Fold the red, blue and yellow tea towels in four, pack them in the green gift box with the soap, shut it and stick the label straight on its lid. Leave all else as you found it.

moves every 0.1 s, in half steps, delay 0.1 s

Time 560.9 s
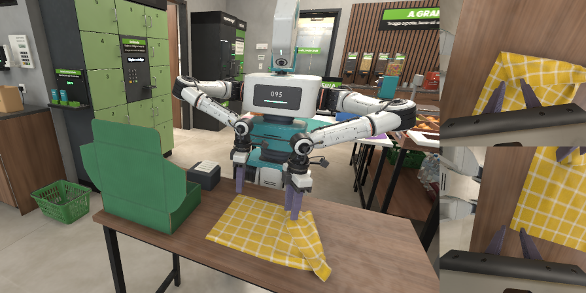C522 R524633464500600500474500404040e464535498 L566635425500600500515500401042e637542427

R500524497500496500500 L500520497
R502524499500496500500 L499520498
R502514499 L499512498
R500504497500498500500
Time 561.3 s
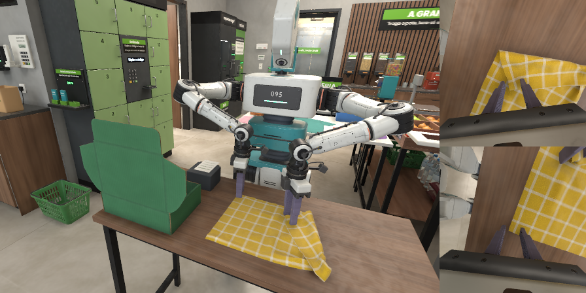C522 R524638464500600500476500403040e465538497 L566638425501600500515500401042e636544427

R500500500
L500500500
L500500500500500500493
hold
hold
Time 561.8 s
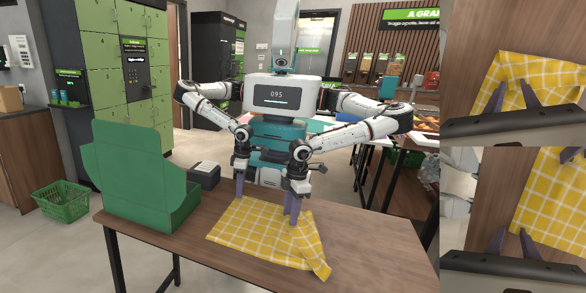C522 R524638463500600500477500403040e465538497 L566638425500600500515500401042e636544427

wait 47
L500500500500500500493
hold
hold
L500500500500500500504
hold
